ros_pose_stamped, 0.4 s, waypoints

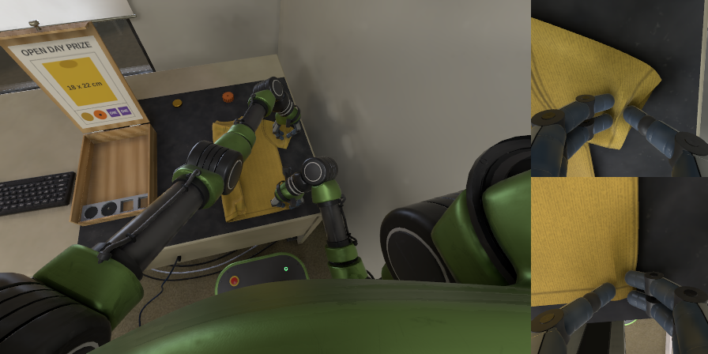R 330 -139 17, 0 0 -100, 0 -100 0, 10, tips 0 -13 143, 12 14 145, -12 15 145. L 614 -209 17, 1 0 -100, -24 -97 0, 9, tips 0 12 143, 12 -14 145, -12 -14 145. Base. Head -12 64. Camera 93 -15 758, 43 -9 -90, -21 -98 0
right_pose: {position: {x: 0.3298, y: -0.1390, z: 0.0167}, orientation: {x: -1.000, y: -0.001, z: -0.001, w: 0.001}}
right_gripper: {position: 0.0099}
right_thumb: {thumb_x: 0.0000, thumb_y: -0.0125, thumb_z: 0.1433}
right_index: {index_x: 0.0115, index_y: 0.0140, index_z: 0.1454}
right_middle: {middle_x: -0.0115, middle_y: 0.0148, middle_z: 0.1454}
left_pose: {position: {x: 0.6143, y: -0.2095, z: 0.0167}, orientation: {x: 0.993, y: -0.122, z: 0.003, w: 0.001}}
left_gripper: {position: 0.0090}
left_thumb: {thumb_x: 0.0000, thumb_y: 0.0124, thumb_z: 0.1432}
left_index: {index_x: 0.0115, index_y: -0.0137, index_z: 0.1452}
left_middle: {middle_x: -0.0115, middle_y: -0.0137, middle_z: 0.1451}
base: {forward: 0.0000, left: 0.0000, turn_left: 0.000}
head: {pan: -0.213, tilt: 1.115}

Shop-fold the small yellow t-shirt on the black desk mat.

right_pose: {position: {x: 0.3294, y: -0.1332, z: 0.0143}, orientation: {x: -1.000, y: -0.001, z: -0.001, w: 0.001}}
right_gripper: {position: 0.0005}
right_thumb: {thumb_x: 0.0000, thumb_y: -0.0017, thumb_z: 0.1394}
right_index: {index_x: 0.0115, index_y: 0.0040, index_z: 0.1424}
right_middle: {middle_x: -0.0115, middle_y: 0.0049, middle_z: 0.1424}
left_pose: {position: {x: 0.6152, y: -0.2035, z: 0.0131}, orientation: {x: 0.993, y: -0.121, z: 0.003, w: 0.001}}
left_gripper: {position: 0.0002}
left_thumb: {thumb_x: 0.0000, thumb_y: 0.0014, thumb_z: 0.1395}
left_index: {index_x: 0.0115, index_y: -0.0033, index_z: 0.1426}
left_middle: {middle_x: -0.0115, middle_y: -0.0035, middle_z: 0.1426}
base: {forward: 0.0002, left: -0.0001, turn_left: 0.000}
